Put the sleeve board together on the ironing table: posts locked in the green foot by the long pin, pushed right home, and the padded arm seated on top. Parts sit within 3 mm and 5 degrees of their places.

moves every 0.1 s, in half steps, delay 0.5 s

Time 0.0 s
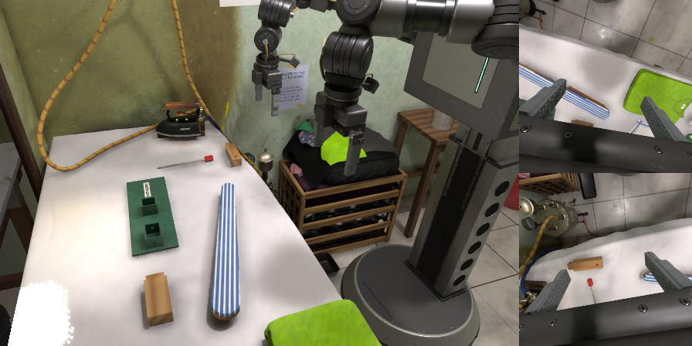C535 R507637537500600500541500409110e531558591 L540612425500600500540500409110e600540414

hold
B500500505
B500500519
R501500497 L501500497 B500500538
R501498493 B500500554
L505502491 B500500562
B500500564
R502500499 B500500558
B500500546
R498500505 B500500530
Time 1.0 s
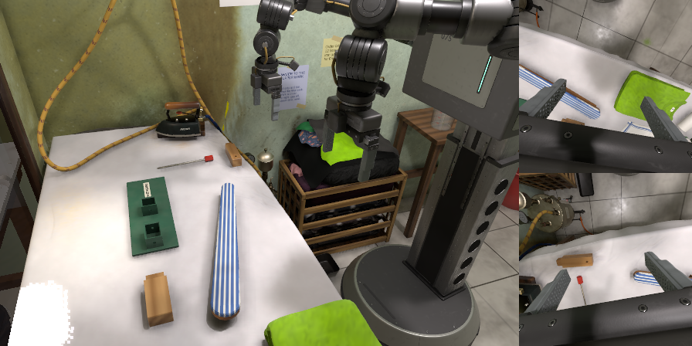C535 R506637522500600500549500413110e525559578 L549612414500600500549500413110e610540408

R498500505 L497498503 B501500512
R499500507 L495498504 B508500502
B518500500
B530500502
B541500503
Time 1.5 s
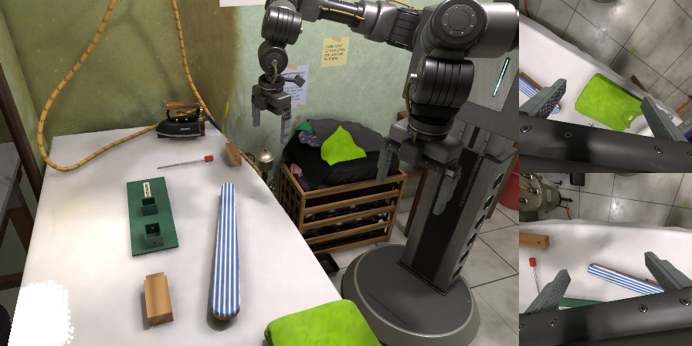C535 R509637492500600500564500424110e517558551 L573612393500600500564500423110e633540400

B550500504
B557500505
B561500505
B564500505
B564500505
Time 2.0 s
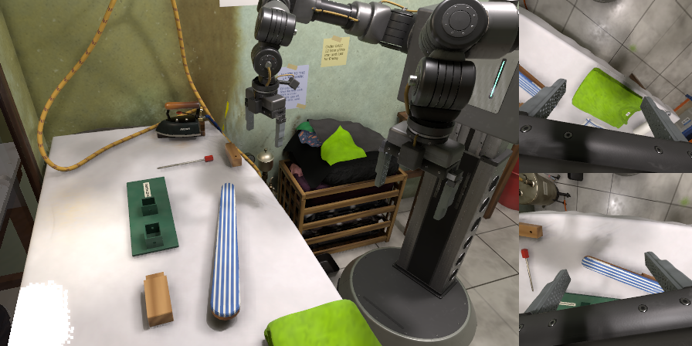C535 R503636487500600500565500424110e512558546 L567611388500600500565500424110e628539395

R499500498 B562500506
B556500505
B550500505
B541500504
B531500503
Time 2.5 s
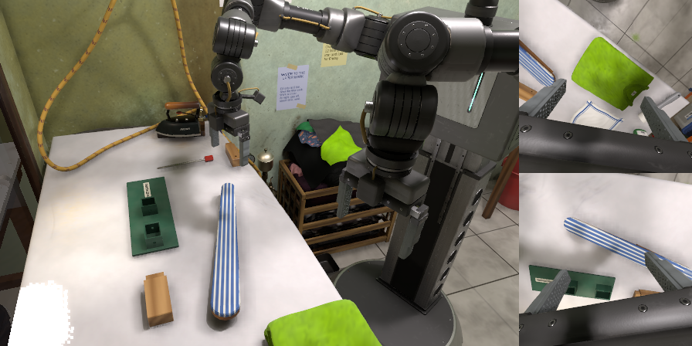C535 R477637461500600500566500425110e484558519 L542612363500600500566500425110e603540371

B519500501
hold
hold
hold
L503498503
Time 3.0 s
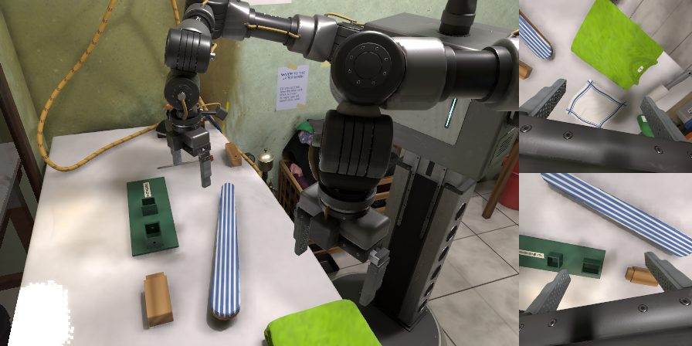C535 R459637441500600500567500426110e465558501 L526613345500600500567500426110e587540354

hold
hold
hold
hold
R502500499500498500472
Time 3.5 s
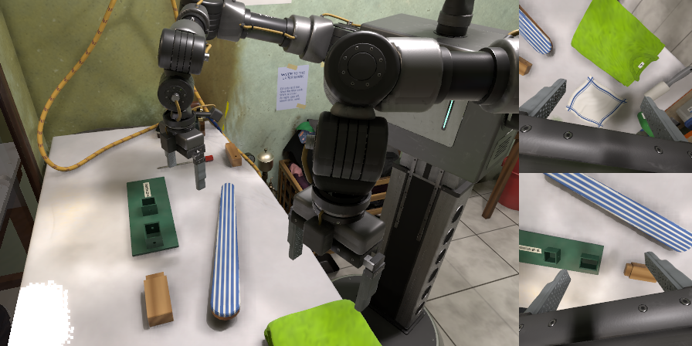C535 R458636441500600500568500426110e464558499 L526612345500600500568500426110e585540353

R496514489496494500500e500500500
R488530475490486497500e500502496
R477544460483472496500e495526498
R473552450477462496500
R470560447471454497500
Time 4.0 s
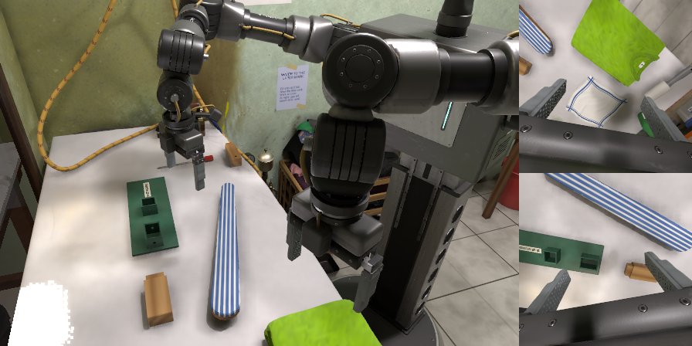C535 R458637441500600500568500426110e464559499 L525612345500600500567500426110e585540353

R469558446465448499500
R468556446462446502500
R469556446461446505500
R472556447460446508500
R474554446460448512500
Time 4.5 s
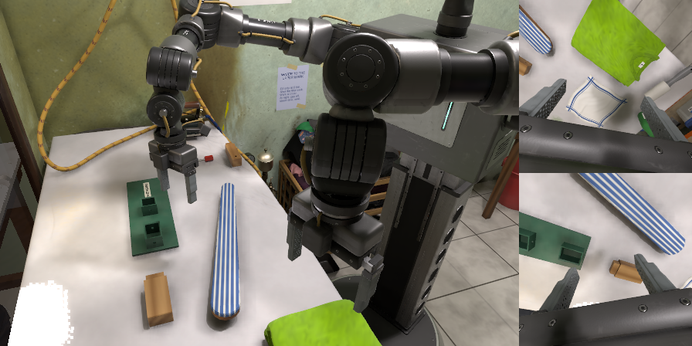C535 R453648430505599485584488447082e463566499 L525612344500600500567500426110e586540353

R476556445457452515500
R482556445457454517500
R490560444462460518500
R496560443467468515500
R504556451478480511500
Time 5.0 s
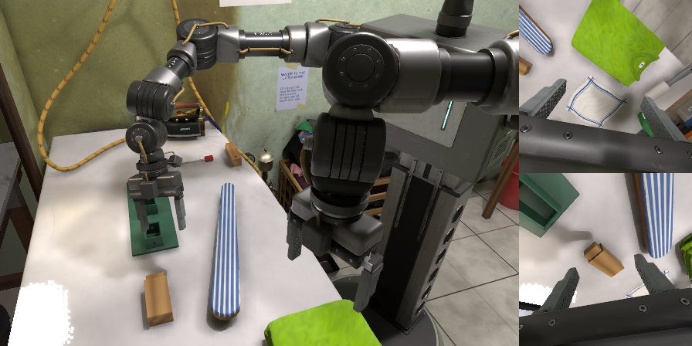C535 R445662417515590459598483497082e461579499 L525612344500600500567500426110e586540353

R507542463
R506524478
hold
hold
hold
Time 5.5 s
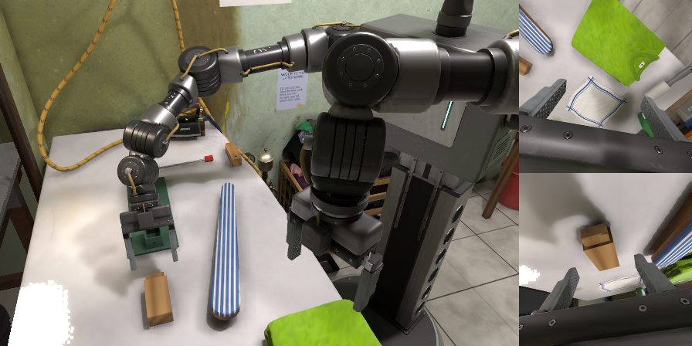C535 R443677403520577440595499531082e464595493 L525612344500600500567500426110e586540353

hold
R502514488
R505528476
R510536470
R508534471
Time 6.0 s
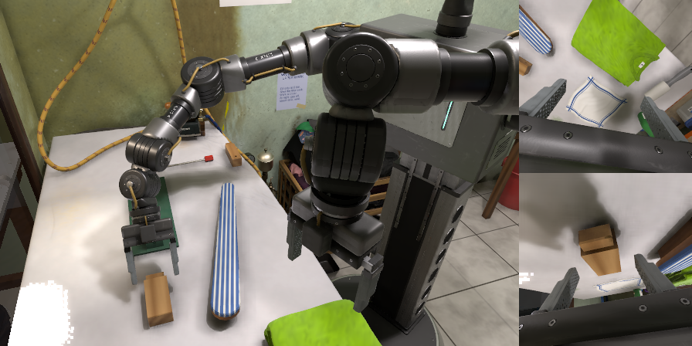C535 R444680401520577439595500531082e465598490 L525612344500600500567500426110e586540353

R507532475
R505524481500500500460
R504514490500500500460
R502504495500500500460
R500500500500500500460
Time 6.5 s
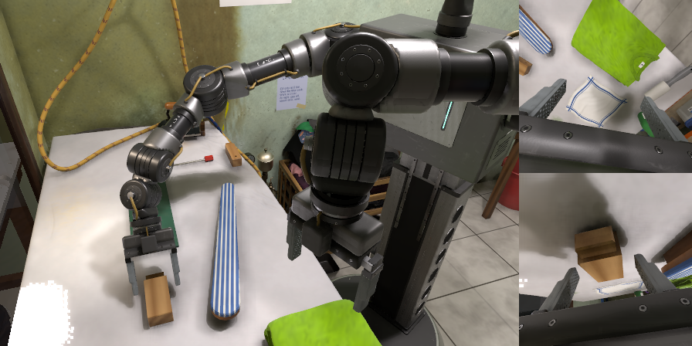C535 R445687395520577439595500531082e468603483 L525612344500600500567500426110e585540353

R500498500500500500460
R501500502500500500460
R500496500500500500490
R500476500500500500490
R499450503499500503490e479456523
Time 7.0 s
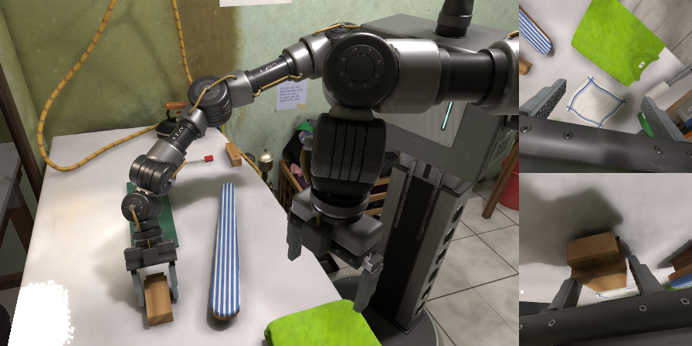C535 R446690393520577439595500531052e471606479 L525612344500600500567500426110e586540353

R494428513500492522500
R492422527499480541500
R487426542502472558500
R484438552505468565500
R482448557510466567500
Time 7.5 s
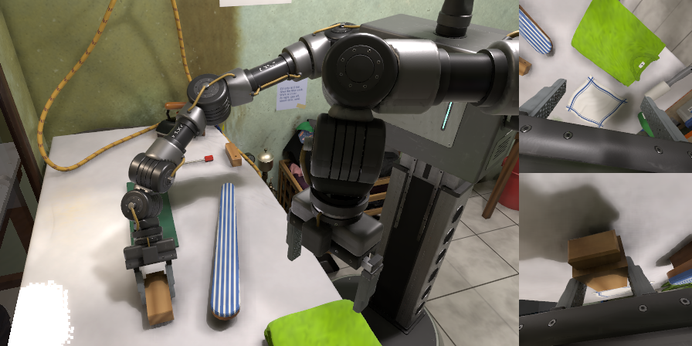C535 R446686393520577439595500531052e469602481 L525613344500600500567500426110e586540353

R481454559514466566500
R482460561517464564500e494448539
R481464564522464565500e497454536
R481468566528466564500e498474538
R481470566532466563500e498484531
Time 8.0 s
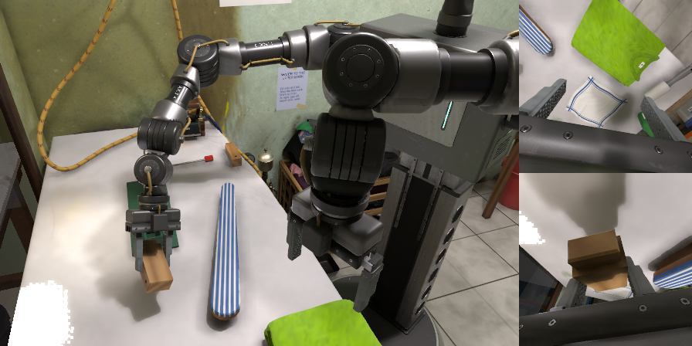C535 R443670402497582442578538550052e463585493 L525612344500600500567500426110e585540353

R479478567535466561500e498494527
R479482567539468560500e500490515
R480488568545468557500e499498509
R481494564548470556500e500502496
R483510561551472553500e498522484
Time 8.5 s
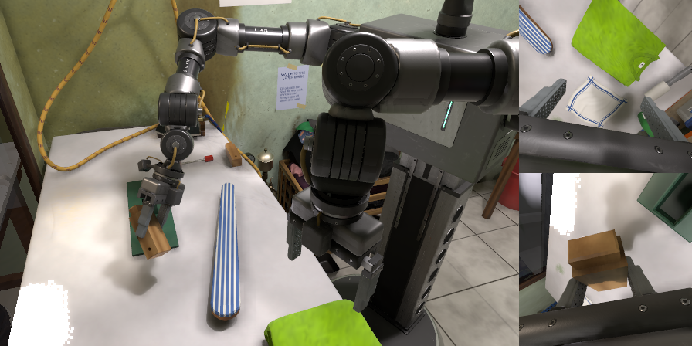C535 R437660420463581454523556580052e461572506 L525612344500600500567500426110e585539353

R486522551549478547500e502528469
R490536534534486531500e497542475
R496544517519494516500e497550488
R499534507
hold
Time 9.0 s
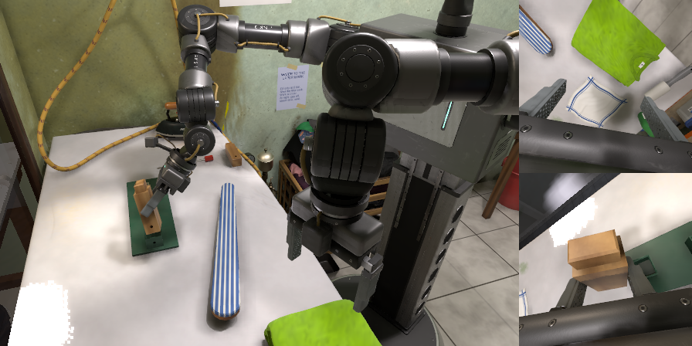C535 R432657435438571468480525595052e461571509 L525612344500600500567500426110e585540353

hold
hold
hold
R500506500
R498514501
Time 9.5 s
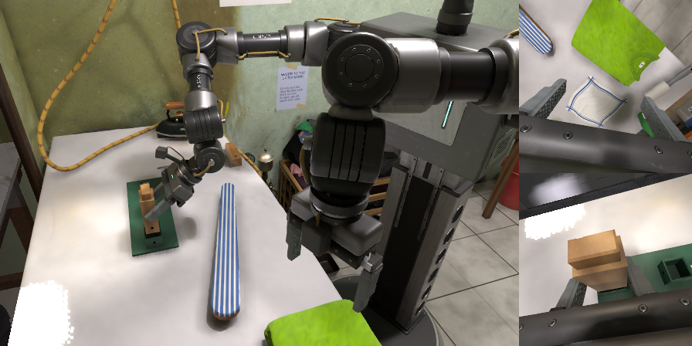C535 R431665441427564477469500595052e461580505 L525612344500600500567500426110e586539353

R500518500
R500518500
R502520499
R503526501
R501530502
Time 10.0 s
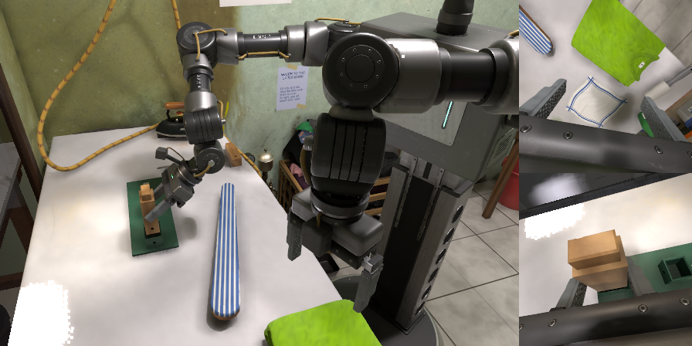C535 R430666441427564477469500595052e461581505 L525612344500600500567500426110e586539353

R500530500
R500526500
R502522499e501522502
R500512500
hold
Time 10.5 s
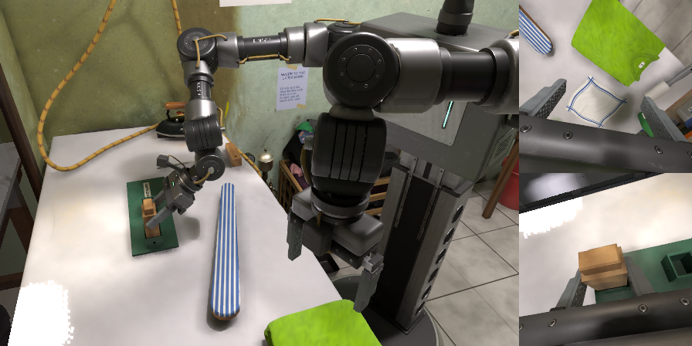C535 R431672441427564477469500595052e461585505 L525612344500600500567500426110e586539353

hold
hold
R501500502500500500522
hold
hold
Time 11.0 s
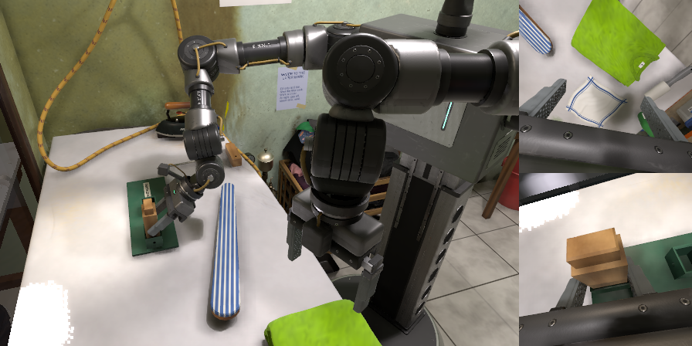C535 R430677441427564477469500595052e461589505 L525612344500600500567500426110e586540353

hold
R504496499
R514480503
R528460510500500500490
R542442530
R553434550
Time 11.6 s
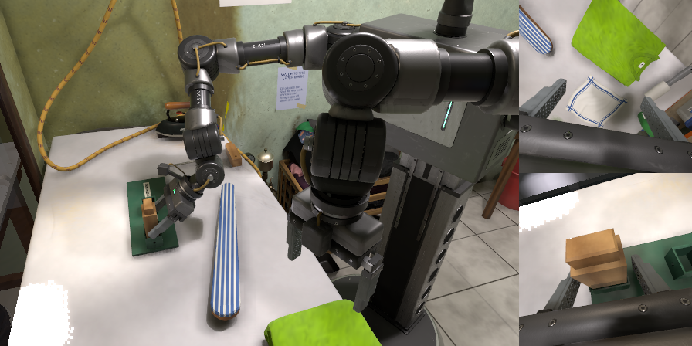C535 R430677441427564477469500595074e461589505 L525612344500600500567500426110e585540353

R550448581e499474535
R541468606e500478558
R533486625
R530496624502500499500
R525504600503496497500
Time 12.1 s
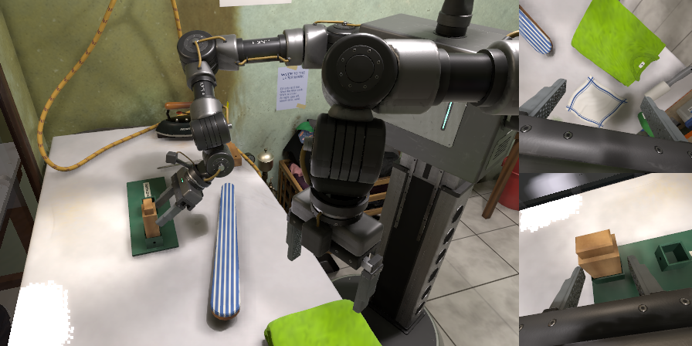C535 R439666447427565476469500595064e461585508 L525612344500600500567500426110e585540353

R518506571503490497500
R514502555503488497500
R510496552503486497500
R515496554502482495500
R518500566504476494500
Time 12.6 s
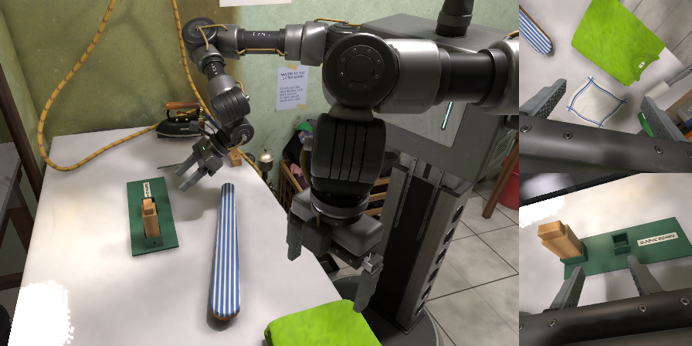C535 R448662474428565476468500595064e463584533 L525612344500600500567500426110e585540353

R520500582504472494500
R520502593504464494500
R523506601504460494500e615458604
R527510604503456492500e617460587
R529514603503454492500
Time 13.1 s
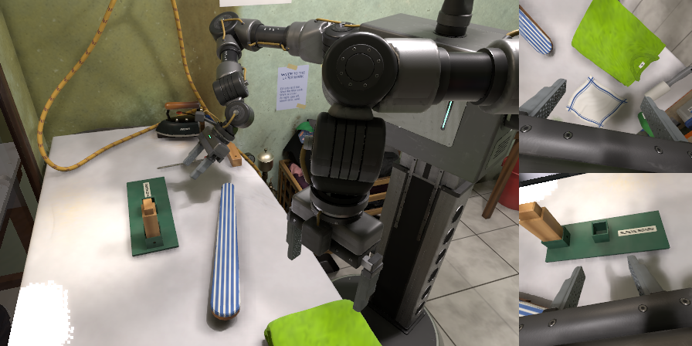C535 R452664489435570470456498590064e482587572 L525612344500600500567500426110e586540353

R528516601503450492500
R528516601502450495500
R529516598500448494500
R530518596498446494500e525480509
R529518592494446496500
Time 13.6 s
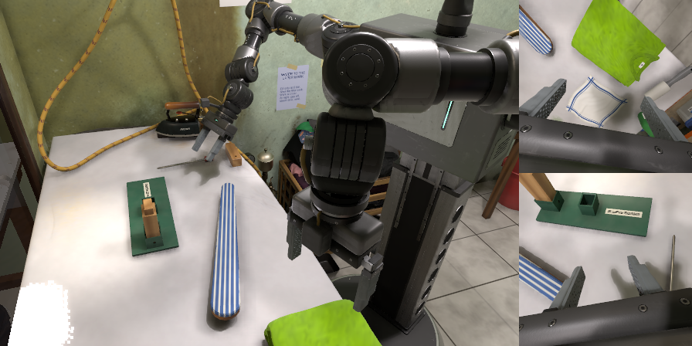C535 R458666514453575453428498569064e509577595 L525612345500600500567500426110e585539353

R530520591492444497500
R531522587488442498500
R532526580487440499500
R533530566483440500500
R533534549481442501500
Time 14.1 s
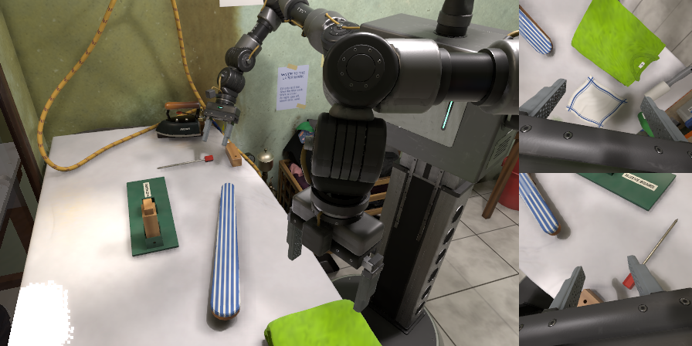C535 R465670539482576437404501530064e519570600 L525612344500600500567500426110e586540353

R527536519486458502500
R520534490491478499500
R511522480e482514488
R506508489e491502493
hold
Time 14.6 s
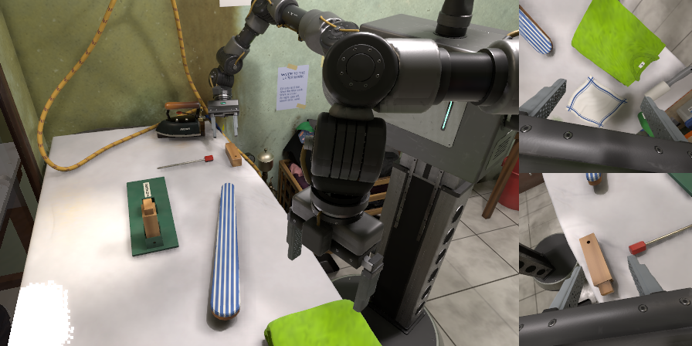C535 R473677559517567428402501478064e505574593 L525612344500600500567500426110e586540353

hold
hold
R504512488
R508522473
R511528463e479512485 Le500502500
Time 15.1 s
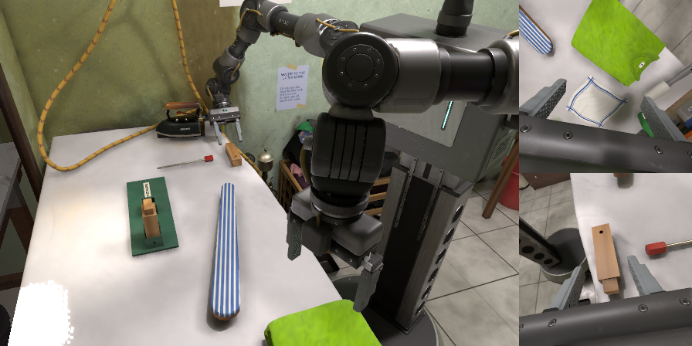C535 R476682557524564427405500469064e500578590 L525612344500600500567500426110e585539353

R512528465e477514481
R510526472e481514486
R507520475501500502460e487512490
R506512487501500502460
R502504495500500500460
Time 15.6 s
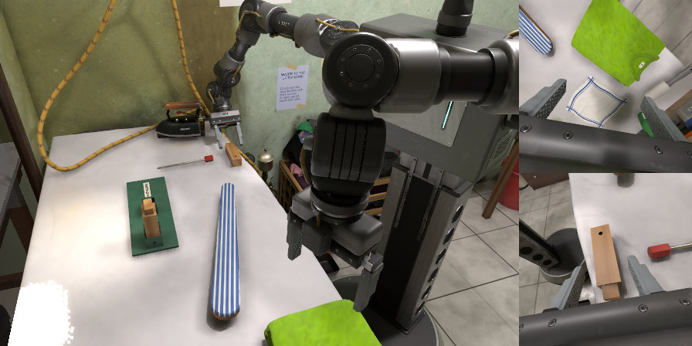C535 R477685553524564427405500469064e498580588 L525612344500600500567500426110e585540353

R500500500500500500460
R500498500500500500460
R500498500500500500490
R500496500500500500490
R500478500500500500490
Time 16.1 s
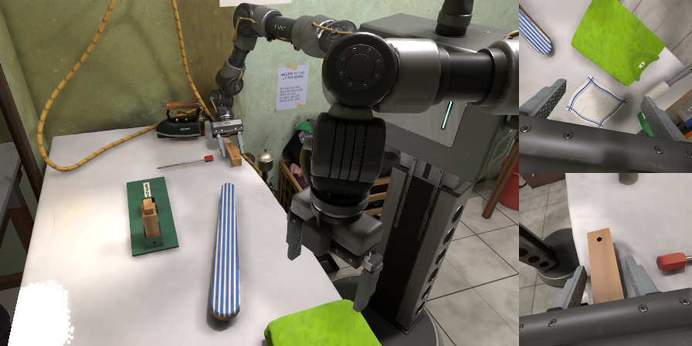C535 R479690548524564427405500469043e495582586 L525612344500600500567500426110e585540353

R499454498501504497500
R493438488507514484500
R484434476511528470500
R474442461516538459500
R465452451518542454500
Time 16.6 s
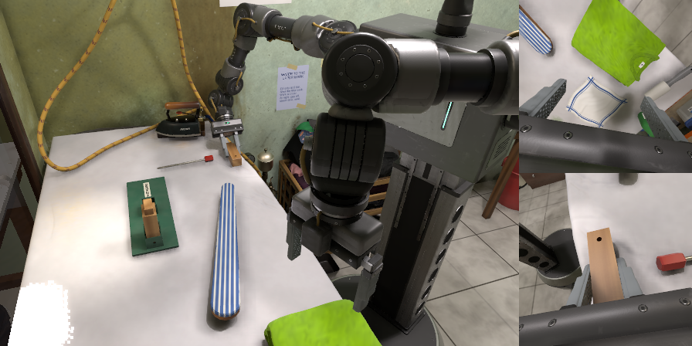C535 R479688548524564427405500469034e495581586 L525612344500600500567500426110e585540353

R460460445519544451500
R458464444519546451500
R459468441520546453500
R458470439518546454500
R457472437518546454500
